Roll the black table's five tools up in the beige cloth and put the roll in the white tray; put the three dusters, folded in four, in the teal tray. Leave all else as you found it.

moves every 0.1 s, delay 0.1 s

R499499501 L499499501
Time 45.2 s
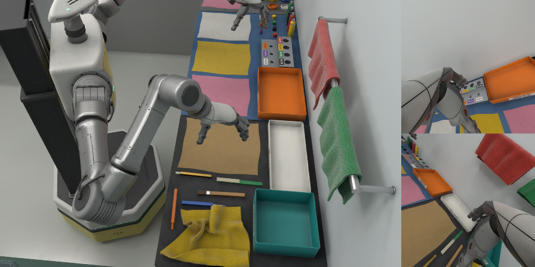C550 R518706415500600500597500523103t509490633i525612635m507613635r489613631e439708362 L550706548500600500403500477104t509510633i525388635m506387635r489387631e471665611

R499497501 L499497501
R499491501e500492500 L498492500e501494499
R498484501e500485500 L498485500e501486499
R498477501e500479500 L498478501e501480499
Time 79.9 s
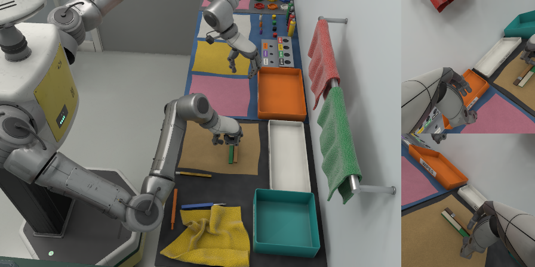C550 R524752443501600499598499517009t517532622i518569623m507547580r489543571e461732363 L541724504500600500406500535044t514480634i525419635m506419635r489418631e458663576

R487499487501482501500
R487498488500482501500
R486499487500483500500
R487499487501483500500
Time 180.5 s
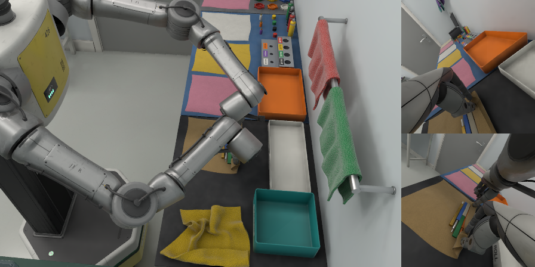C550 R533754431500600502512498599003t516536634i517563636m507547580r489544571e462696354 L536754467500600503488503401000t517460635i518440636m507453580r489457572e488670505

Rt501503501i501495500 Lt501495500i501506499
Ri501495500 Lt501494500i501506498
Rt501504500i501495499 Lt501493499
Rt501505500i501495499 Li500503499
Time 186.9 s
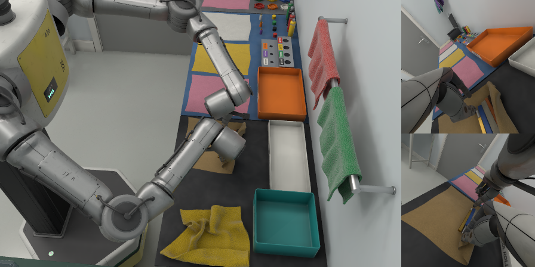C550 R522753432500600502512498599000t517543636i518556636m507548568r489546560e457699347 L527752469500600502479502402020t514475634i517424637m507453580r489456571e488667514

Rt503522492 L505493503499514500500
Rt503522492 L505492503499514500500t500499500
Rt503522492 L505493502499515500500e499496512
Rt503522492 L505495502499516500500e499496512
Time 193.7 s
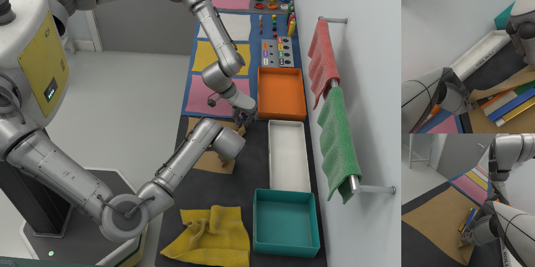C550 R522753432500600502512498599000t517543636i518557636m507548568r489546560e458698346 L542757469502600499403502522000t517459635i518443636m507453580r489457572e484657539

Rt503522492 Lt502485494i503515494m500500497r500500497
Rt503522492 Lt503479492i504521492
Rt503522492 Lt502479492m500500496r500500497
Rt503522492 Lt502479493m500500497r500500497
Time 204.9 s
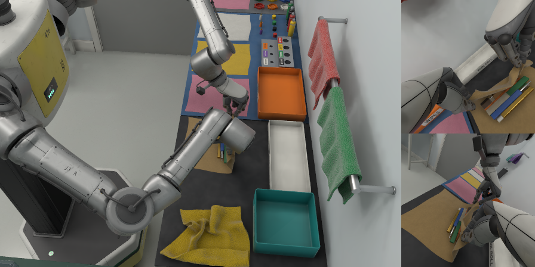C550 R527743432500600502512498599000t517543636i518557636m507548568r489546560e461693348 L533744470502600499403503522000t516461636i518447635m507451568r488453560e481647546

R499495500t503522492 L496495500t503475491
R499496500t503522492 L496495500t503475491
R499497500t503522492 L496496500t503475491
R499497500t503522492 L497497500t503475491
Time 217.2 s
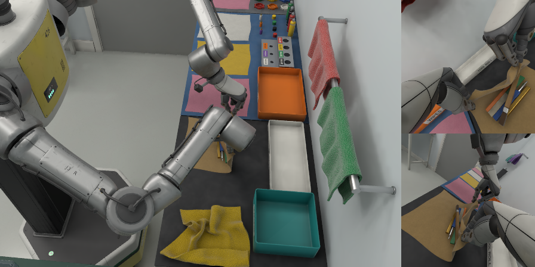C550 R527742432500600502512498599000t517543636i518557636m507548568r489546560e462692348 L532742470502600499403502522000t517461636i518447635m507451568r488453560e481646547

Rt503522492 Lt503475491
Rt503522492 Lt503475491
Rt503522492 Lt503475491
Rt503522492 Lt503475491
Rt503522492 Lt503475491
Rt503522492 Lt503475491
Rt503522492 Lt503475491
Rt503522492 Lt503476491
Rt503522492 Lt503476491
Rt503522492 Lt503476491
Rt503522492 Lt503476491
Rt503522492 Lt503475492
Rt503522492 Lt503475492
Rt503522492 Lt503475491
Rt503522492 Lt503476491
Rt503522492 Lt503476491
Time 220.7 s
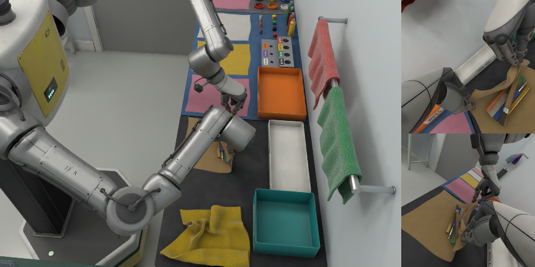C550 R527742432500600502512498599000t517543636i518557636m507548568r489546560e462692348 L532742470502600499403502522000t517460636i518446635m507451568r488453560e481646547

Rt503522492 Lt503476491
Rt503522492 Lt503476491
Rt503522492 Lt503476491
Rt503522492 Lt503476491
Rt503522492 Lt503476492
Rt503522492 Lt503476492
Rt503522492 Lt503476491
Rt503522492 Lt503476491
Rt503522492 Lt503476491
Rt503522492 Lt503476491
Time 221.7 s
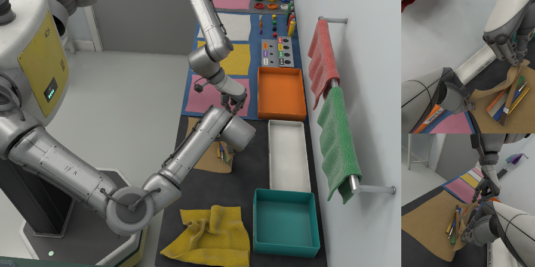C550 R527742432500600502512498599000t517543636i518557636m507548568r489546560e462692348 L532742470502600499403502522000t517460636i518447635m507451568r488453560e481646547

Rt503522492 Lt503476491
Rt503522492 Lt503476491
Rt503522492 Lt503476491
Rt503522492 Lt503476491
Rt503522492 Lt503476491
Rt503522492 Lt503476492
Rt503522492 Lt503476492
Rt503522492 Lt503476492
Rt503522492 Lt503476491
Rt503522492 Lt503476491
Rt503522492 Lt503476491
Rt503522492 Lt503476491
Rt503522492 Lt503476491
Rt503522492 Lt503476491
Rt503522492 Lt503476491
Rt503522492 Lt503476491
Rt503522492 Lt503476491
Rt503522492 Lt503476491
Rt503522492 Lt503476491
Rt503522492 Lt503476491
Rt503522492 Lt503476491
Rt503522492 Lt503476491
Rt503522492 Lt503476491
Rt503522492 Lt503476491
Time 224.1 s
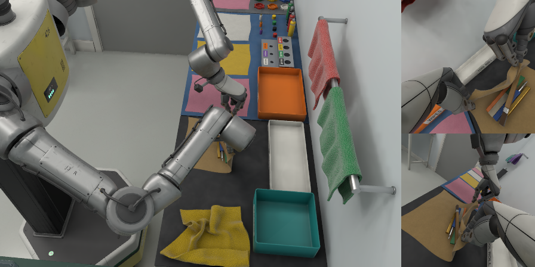C550 R527742432500600502512498599000t517543636i518557636m507548568r489546560e462692348 L532742470502600499403502522000t517460636i518446635m507451568r488453560e481646547

Rt503522492 Lt503476492
Rt503522492 Lt503476492
Rt503522492 Lt503476491
Rt503522492 Lt503476491
Rt503522492 Lt503476491
Rt503522492 Lt503476491
Rt503522492 Lt503476491
Rt503522492 Lt503476491
Rt503522492 Lt503476491
Rt503522492 Lt503476491
Rt503522492 Lt503476491
Rt503522492 Lt503476491
Rt503522492 Lt503476491
Rt503522492 Lt503476491
Rt503522492 Lt503476491
Rt503522492 Lt503476491
Rt503522492 Lt503476491
Rt503522492 Lt503476491
Rt503522492 Lt503476491
Rt503522492 Lt503476491
Rt503522492 Lt503476491
Rt503522492 Lt503476491
R499498499t503522492 Lt503476491
R498496499t503522492 L498499500t503476491
R498495499t503522492 L497500500t503476491
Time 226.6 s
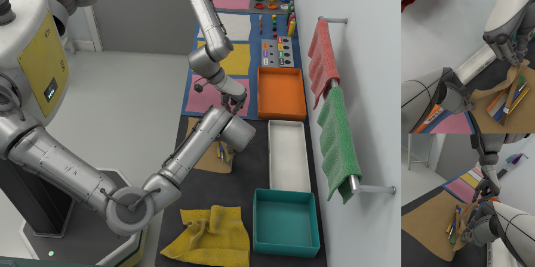C550 R527741432500600502512498599000t517543636i518557636m507548568r489546560e462692347 L532742470502600499403502522000t517460636i518446635m507451568r488453560e481646547

R498494499t503522492 L497500500t503476491
R498494499t503522492 L497500501t503476491
R498493499t503522492 L497500501t503476491
R498493499t503522492 L497500501t503476491
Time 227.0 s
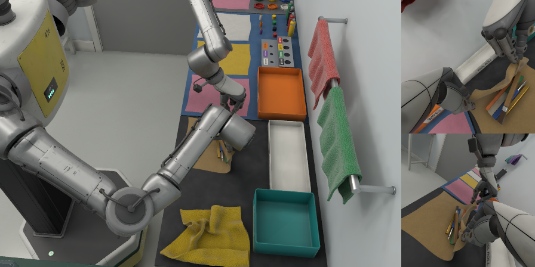C550 R527739431500600502512498599000t517543636i518557636m507548568r489546560e462691347 L531742470502600499402502522000t517460636i518446635m507451568r488453560e481646547

R497493499t503522492 L497500500t503476491
R497494499t503522492 L497500500t503476491
R498494499t503522492 L497500500t503476491
R498495500t503522492 L497500501t503476491
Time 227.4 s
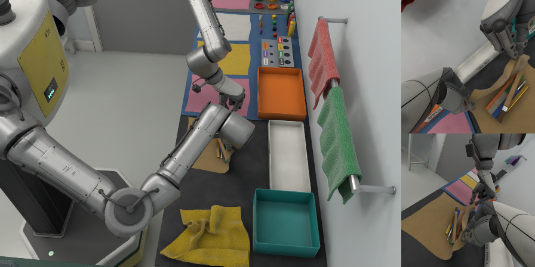C550 R526737431500600502512498599000t517543636i518557636m507548568r489546560e462690346 L530743471502600499403503522000t517460636i518446635m507451568r488453560e480646548

R498496500t503522492 Lt503476491
Rt503522492 Lt503476491
R499498500t503522492 Lt503476491
Rt503522492 Lt503476491
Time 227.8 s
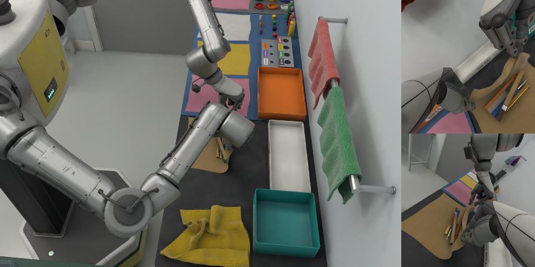C550 R526736431500600502512498599000t517543636i518557636m507548568r489546560e462689345 L530743471502600499403502522000t517460636i518446635m507451568r488453560e480646548

Rt503522492 Lt503476491
Rt503522492 Lt503476491
Rt503522492 Lt503476491
Rt503522492 Lt503476491
Rt503522492 Lt503476491
Rt503522492 Lt503476492
Rt503522492 Lt503476492
Rt503522492 Lt503476491
Rt503522492 Lt503476491
Rt503522492 Lt503476491
Rt503522492 Lt503476491
Rt503522492 Lt503476491
Rt503522492 Lt503476491
Rt503522492 Lt503476491
Rt503522492 Lt503476491
Rt503522492 Lt503476491
Rt503522492 Lt503476491
Rt503522492 Lt503476491
Rt503522492 Lt503476491
Rt503522492 Lt503476491
Rt503522492 Lt503476491
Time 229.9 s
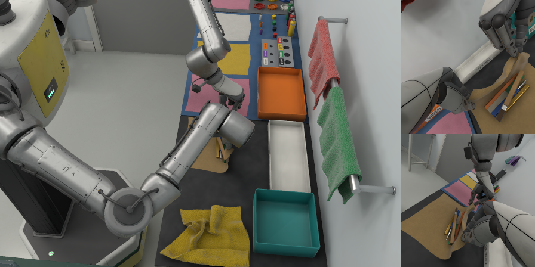C550 R526736431500600502512498599000t517543636i518557636m507548568r489546560e462689345 L530743471502600499403502522000t517460636i518446635m507451568r488453560e480646548

Rt503522492 Lt503476491
Rt503522492 Lt503476491
Rt503522492 Lt503476491
Rt503522492 Lt503476491
Rt503522492 Lt503476491
Rt503522492 Lt503476491
Rt503522492 Lt503476491
Rt503522492 Lt503476491
Rt503522492 Lt503476491
Rt503522492 Lt503476491
Rt503522492 Lt503476491
Rt503522492 Lt503476491
Rt503522492 Lt503476491
Rt503522492 Lt503476491
Rt503522492 Lt503476491
Rt503522492 Lt503476491
Rt503522492 Lt503476491
Rt503522492 Lt503476491
Rt503522492 Lt503476491
Rt503522492 Lt503476491
Rt503522492 Lt503476491
Rt503522492 Lt503476491
Rt503522492 Lt503476491
Rt503522492 Lt503476491
Rt503522492 Lt503476491
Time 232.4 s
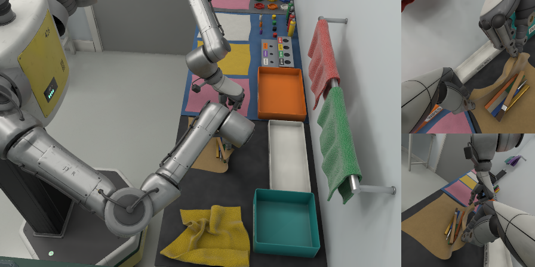C550 R526736431500600502512498599000t517543636i518557636m507548568r489546560e462689345 L530743471502600499403502522000t517460636i518446635m507451568r488453560e480646548

Rt503522492 Lt503476491
Rt503522492 Lt503476491
Rt503522492 Lt503476491
Rt503522492 Lt503476491
Rt503522492 Lt503476491
Rt503522492 Lt503476491
Rt503522492 Lt503476491
Rt503522492 Lt503476491
Rt503522492 Lt503476491
Rt503522492 Lt503476491
Rt503522492 Lt503476491
Rt503522492 Lt503476491
Rt503522492 Lt503476491
Rt503522492 Lt503476491
Rt503522492 Lt503476491
Rt503522492 Lt503476491
Rt503522492 Lt503476491
Rt503522492 Lt503476491
Rt503522492 Lt503476491
Rt503522492 Lt503476491
Rt503522492 Lt503476491
Rt503522492 Lt503476491
Rt503522492 Lt503476491
Rt503522492 Lt503476491
Rt503522492 Lt503476491
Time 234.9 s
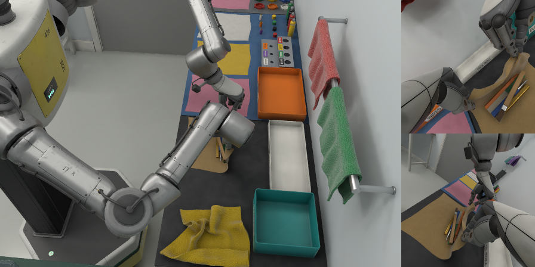C550 R526736431500600502512498599000t517543636i518557636m507548568r489546560e462689345 L530743471502600499403502522000t517460636i518446635m507451568r488453560e480646548

Rt503522492 Lt503476491
Rt503522492 Lt503476491
Rt503522492 Lt503476491
Rt503522492 Lt503476491
Rt503522492 Lt503476491
Rt503522492 Lt503476491
Rt503522492 Lt503476491
Rt503522492 Lt503476491
Rt503522492 Lt503476491
Rt503522492 Lt503476491
Rt503522492 Lt503476491
Rt503522492 Lt503476491
Rt503522492 Lt503476491
Rt503522492 Lt503476491
Rt503522492 Lt503476491
Rt503522492 Lt503476491
Rt503522492 Lt503476491
Rt503522492 Lt503476491
Rt503522492 Lt503476491
Rt503522492 Lt503476491
Rt503522492 Lt503476491
Rt503522492 Lt503476491
Rt503522492 Lt503476491
Rt503522492 Lt503476491
Rt503522492 Lt503476491
Rt503522492 Lt503476491
Rt503522492 Lt503476491
Rt503522492 Lt503476491
Rt503522492 Lt503476491
Rt503522492 Lt503476491
Rt503522492 L498499500t503476491
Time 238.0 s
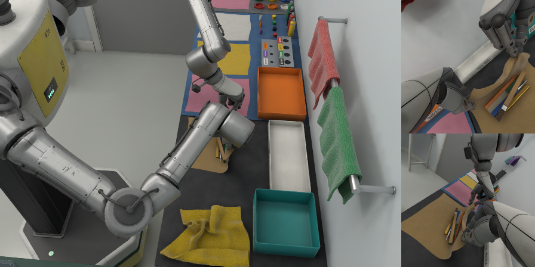C550 R526736431500600502512498599000t517543636i518557636m507548568r489546560e462689345 L530743471502600499403502522000t517460636i518446635m507451568r488453560e480646548

R497500500t503522492 L497499500t503476491
R494501500t503522492 L495499500t503476491
R491502500t503522492 L492499501t503476491
R489503500t503522492 L490500501t503476491
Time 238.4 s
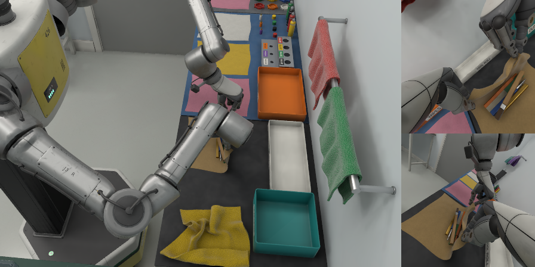C550 R524736431500600502512498599000t517543636i518557636m507548568r489546560e461690344 L528743471502600499402502522000t517460636i518446635m507451568r488453560e480646548

R487504500t503522492 L489500501t503476491
R487504500t503522492 L490501501t503476491
R488504500t503522492 L491502501t503476491
R489505500t503522492 L491503501t503476491
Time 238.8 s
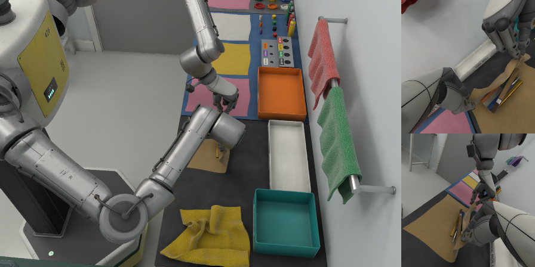C550 R519738431500600502512498599000t517543636i518557636m507548568r489546560e458692342 L524744471502600499402503522000t517460636i518446635m507451568r488453560e479647550

R489505500t503522492 L491503500t503476491
R489505501t503522492 L491503500t503476491
R490505500t503522492 L492503500t503476491
R490506500t503522492 L493504501t503476491
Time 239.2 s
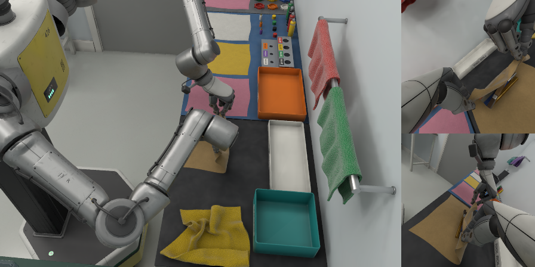C550 R515741431500600502512498599000t517543636i518557636m507548568r489546560e456694341 L521745472502600499403503522000t517460636i518446635m507451568r488453560e479648550

R491507501t503522492 L493505500t503476491
R491508501t503522492 L493505500t503476491
R491508500t503522492 L493505501t503476491
R492508500t503522492 L494506501t503476491
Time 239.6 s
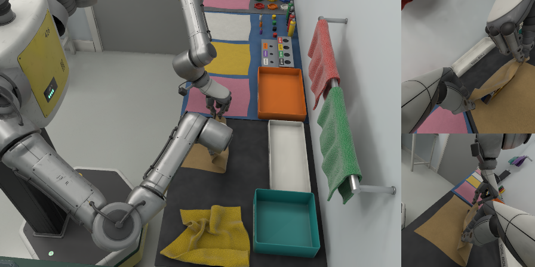C550 R512745432500600502512498599000t517543636i518557636m507548568r489546560e454697340 L519748472502600499403503522000t517460636i518446635m507451568r488453560e479650551

R493508500t503522492 L494506500t503476491
R494508501t503522492 L495506500t503476491
R495508500t503522492 L495506500t503476491
R495509500t503522492 L496506500t503476491
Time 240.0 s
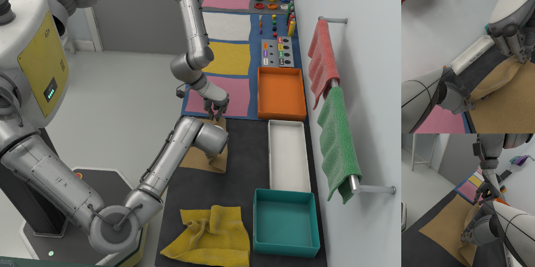C550 R510748432500600502512498599000t517543636i518557636m507548568r489546560e452699339 L517751472502600499402502522000t517460636i518446635m507451568r488453560e479653551

R496509500t503522492 L497506500t503476491
R497508500t503522492 L497506500t503476491
R498508500t503522492 L497507500t503476491
R498509500t503522492 L498507501t503476491
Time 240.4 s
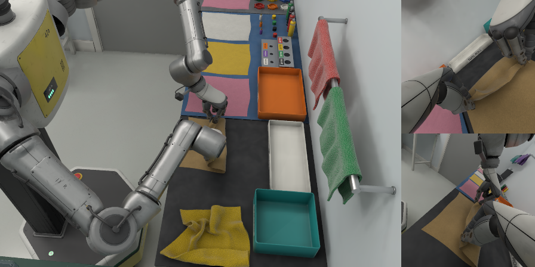C550 R509752432499600502512498599000t517543636i518557636m507548568r489546560e451701340 L516754472502600499403502522000t517460636i518446635m507451568r488453560e479655550

R499509500t503522492 L499506501t503476491
R499508501t503522492 L499505500t503476491
R500507501t503522492 L499505500t503476491
R500505500t503522492 L499504500t503476491
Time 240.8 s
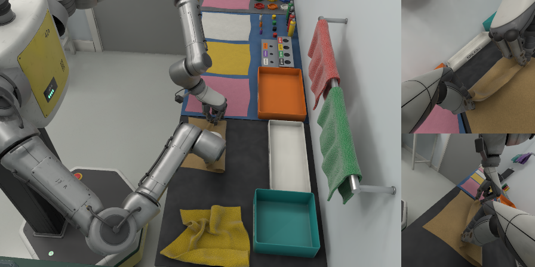C550 R509756432500600502512498599000t517543636i518557636m507548568r489546560e450703341 L516756472502600499403502522000t517460636i518446635m507451568r488453560e479657550

Rt503522492 Lt503476491
R499500499t503522492 Lt503476491
Rt503522492 Lt503476491
Rt503522492 Lt503476491
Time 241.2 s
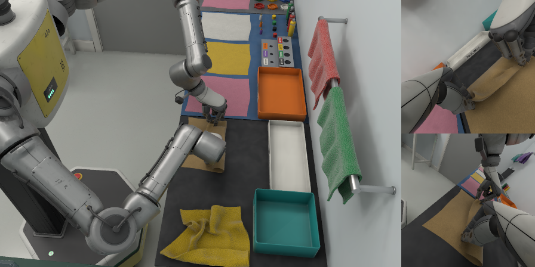C550 R509757432500600502512498599000t517543636i518557636m507548568r489546560e450703341 L516757472502600499403502522000t517460636i518446635m507451568r488453560e479657550

R499500500t503522492 L499500500t503476491
Rt503522492 Lt503476491
Rt503522492 Lt503476491
Rt503522492 Lt503476491
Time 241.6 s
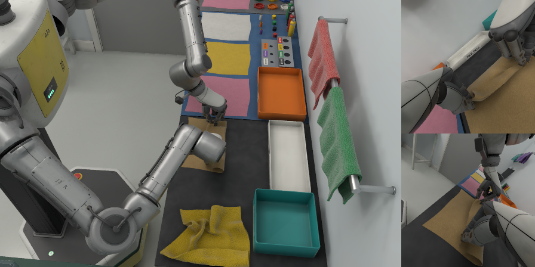C550 R509757432500600502512498599000t517543636i518557636m507548568r489546560e450703341 L516757472502600499403502522000t517460636i518446635m507451568r488453560e479658550

Rt503522492 Lt503476491
Rt503522492 Lt503476491
Rt503522492 Lt503476491
Rt503522492 Lt503476491
Rt503522492 Lt503476491
Rt503522492 Lt503476491
Rt503522492 Lt503476491
Rt503522492 Lt503476491
Rt503522492 Lt503476491
Rt503522492 Lt503476491
Rt503522492 Lt503476491
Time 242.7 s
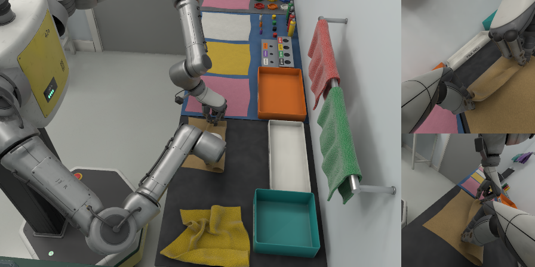C550 R509757432500600502512498599000t517543636i518557636m507548568r489546560e450703341 L516757472502600499403502522000t517460636i518446635m507451568r488453560e479658550

Rt503522492 Lt503476491
Rt503522492 Lt503476491
Rt503522492 Lt503476491
Rt503522492 Lt503476491
Rt503522492 Lt503476491
Rt503522492 Lt503476491
Rt503522492 Lt503476491
Rt503522492 Lt503476491
Rt503522492 Lt503476491
Rt503522492 Lt503476491
Rt503522492 Lt503476491
Rt503522492 Lt503476491
Rt503522492 Lt503476491
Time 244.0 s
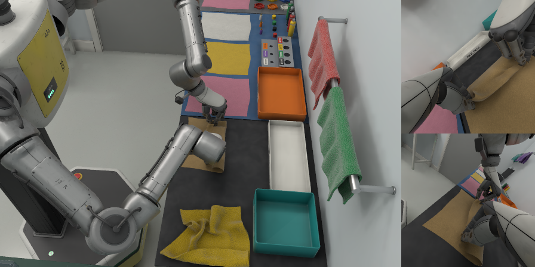C550 R509757432500600502512498599000t517543636i518557636m507548568r489546560e450703341 L516757472502600499403502522000t517460636i518446635m507451568r488453560e479658550

Rt503522492 Lt503476491
Rt503522492 Lt503476491
Rt503522492 Lt503476491
Rt503522492 Lt503476491
Rt503522492 Lt503476491
Rt503522492 Lt503476491
Rt503522492 Lt503476491
Rt503522492 Lt503476491
Rt503522492 Lt503476491
Rt503522492 Lt503476491
Rt503522492 Lt503476491
Rt503522492 Lt503476491
Rt503522492 Lt503476491
Rt503522492 Lt503476491
Rt503522492 Lt503476491
Rt503522492 Lt503476491
Rt503522492 Lt503476491
Rt503522492 Lt503476491
Rt503522492 Lt503476491
Rt503522492 Lt503476491
Rt503522492 Lt503476491
Rt503522492 Lt503476491
Rt503522492 Lt503476491
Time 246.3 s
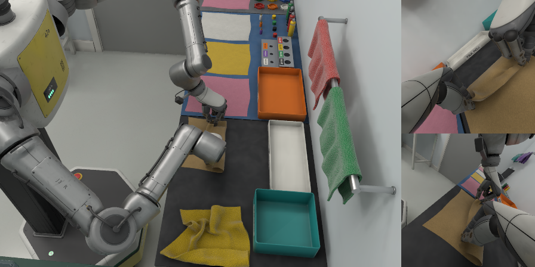C550 R509757432500600502512498599000t517543636i518557636m507548568r489546560e450703341 L516757472502600499403502522000t517460636i518446635m507451568r488453560e479658550

Rt503522492 Lt503476491
Rt503522492 Lt503476491
Rt503522492 Lt503476491
Rt503522492 Lt503476491
Rt503522492 Lt503476491
Rt503522492 Lt503476491
Rt503522492 Lt503476491
Rt503522492 Lt503476491
Rt503522492 Lt503476491
Rt503522492 Lt503476491
Rt503522492 Lt503476491
Rt503522492 Lt503476491
Rt503522492 Lt503476491
Rt503522492 Lt503476491
Rt503522492 Lt503476491
Rt503522492 Lt503476491
Rt503522492 Lt503476491
Rt503522492 Lt503476491
Rt503522492 Lt503476491
Rt503522492 Lt503476491
Rt503522492 Lt503476491
Rt503522492 Lt503476491
Rt503522492 Lt503476491
Rt503522492 Lt503476491
Rt503522492 Lt503476491
Rt503522492 Lt503476491
Rt503522492 Lt503476491
Rt503522492 Lt503476491
Rt503522492 Lt503476491
Rt503522492 Lt503476491
Rt503522492 Lt503476491
Rt503522492 Lt503476491
Rt503522492 Lt503476491
Rt503522492 Lt503476491
Rt503522492 Lt503476491
Rt503522492 Lt503476491
Rt503522492 Lt503476491
Rt503522492 Lt503476491
Rt503522492 Lt503476491
Rt503522492 Lt503476491
Rt503522492 Lt503476491
Rt503522492 Lt503476491
Rt503522492 Lt503476491
Rt503522492 Lt503476491
Rt503522492 Lt503476491
Rt503522492 Lt503476491
Rt503522492 Lt503476491
Rt503522492 Lt503476491
Rt503522492 Lt503476491
Rt503522492 Lt503476491
Rt503522492 Lt503476491
Rt503522492 Lt503476491
Rt503522492 Lt503476491
Rt503522492 Lt503476491
Rt503522492 Lt503476491
Rt503522492 Lt503476491
Rt503522492 Lt503476491
Rt503522492 Lt503476491
Rt503522492 Lt503476491
Rt503522492 Lt503476491
Rt503522492 Lt503476491
Rt503522492 Lt503476491
Rt503522492 Lt503476491
Rt503522492 Lt503476491
Rt503522492 Lt503476491
Rt503522492 Lt503476491
Rt503522492 Lt503476491
Rt503522492 Lt503476491
Rt503522492 Lt503476491
Rt503522492 Lt503476491
Rt503522492 Lt503476491
Rt503522492 Lt503476491
Rt503522492 Lt503476491
Rt503522492 Lt503476491
Rt503522492 Lt503476491
Rt503522492 Lt503476491
Rt502518493i503483493m500500501r500500501 Lt502480493i503516493m500500501r501501501
Rt500505497i500496498m500499506r500498505 Lt501493496i501502498m500501506r501502505
Rt498492498i498510499 Lt499506498i498485501m500501508r501504508
Rt498488499i497513499m500498509r500497508 Lt499510499i498484500m500503509r500503508
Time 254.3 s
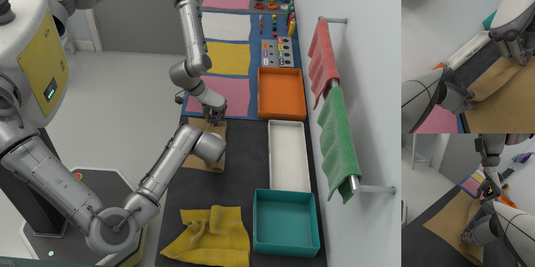C550 R509757432500600502512498599000t517542635i518557636m507548571r489545563e450703341 L516757472502600499403502522000t517460635i518445635m507452571r489455563e479658550

Rt498486499i498515499m500500507r500498507 L499499499t498512500i497483500m500501508r500501506
Rt499492500i499508500m499500506r500499506 Lt499507501i499493500m500501504r500500504
Rt500498500 Lt500502500i500498500m500499502
Rr500501501 Li500501500
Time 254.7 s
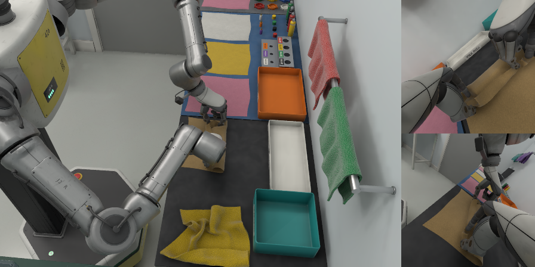C550 R509757432500600502512498599013t515530634i516571635m507547580r489543571e450703341 L516757472502600499403502522013t515470635i516428635m507454580r490457571e479658550

Rt500505500i500498500
Rt501509499i501494499m500500497r500501498
Rt501512497i502490497r500500497
Rt500509498i501492498m500500496r500500497
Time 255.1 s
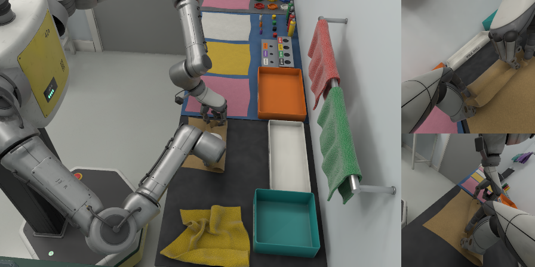C550 R509757432500600502512498599002t517538633i517566634m506547578r489544570e450703341 L516757472502600499403502522012t515470634i516429635m507453580r490457571e479658550

Rt500503500i500498500m500500497r500500497
Rt499497501i499503501m500500497r500500497
R499498500i499503501m500500497r500500497
Rt499497501r500501498 L499498500
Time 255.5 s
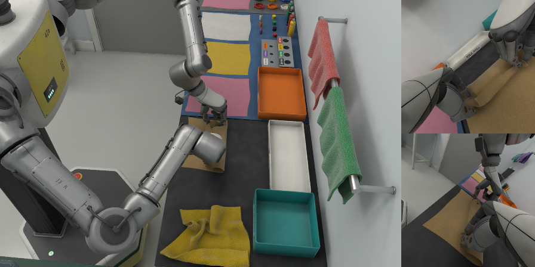C550 R509757432500600502512498599001t517539633i517565634m507547574r489544566e450703341 L516757472502600499403502522012t515470634i516429635m507453580r490457571e479658550

R498495500i499502501m501500500r500501500 L498495500
R497492500t499498501i499502501m500500502r500500502 L498491501
R496489500t499494501i499504501m500500506r500499506 L497488501
R495487500t500496501i500501501 L495486501t500501500i500499500
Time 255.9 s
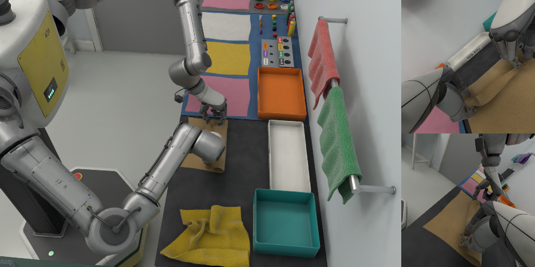C550 R508754432500600502512498599005t516536634i516568635m507547576r489544567e450702340 L515754472502600499403502522012t515470634i516429635m507453580r490457571e479656551

R493486501t499494500i500504500m500500505 L493485501t499504500i500496500
R492485501t499493500i500506500e501498499 L491484501e500488501
R491486501t499493500e502493496 L489485500
R491487500 L489486500
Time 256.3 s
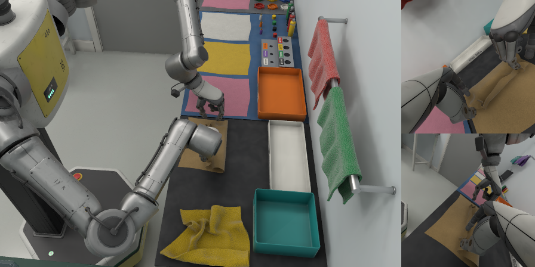C550 R505748432500600502512498599016t515528634i517574635m507547581r489544571e450700338 L512748473503600499403503522018t515473634i516425635m507453580r490457571e478651552

R493490500 L492490501
R495493501 L494494500
L497496500
R499498500
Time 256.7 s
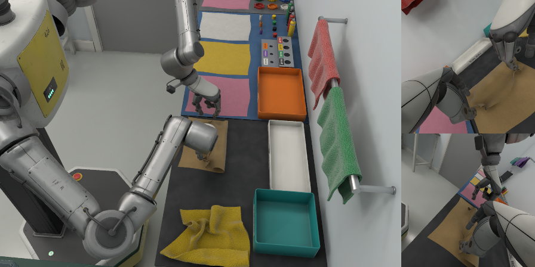C550 R503746432500600502512498599018t515526634i516575635m507547581r489544571e450699336 L510745473502600499402503522018t515474634i516425635m507453580r490457571e477649553

hold
hold
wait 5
R498499500500501500500t500501500i500499500 Lt500498500
R498499500500503500500 L498500500t500499500i500501500
